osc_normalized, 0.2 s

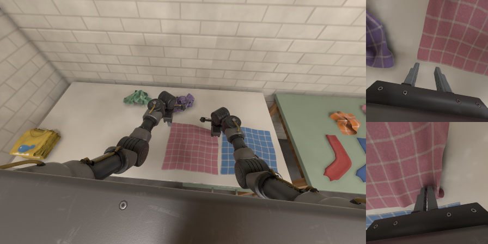R 546 -143 815, 1 0 -100, 100 1 1, 5. L 585 137 862, 0 1 -100, -100 -1 0, 39. Base. Head 6 57. Camera 120 7 1597, 54 5 -84, 10 -99 0

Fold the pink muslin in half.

[0.001, -0.001, -0.004, 0.000, 0.000, 0.000, 0.86, -0.096, 0.024, 0.006, 0.000, 0.000, 0.000, 0.30, 0.000, 0.000, 0.000, 0.000, 0.000]
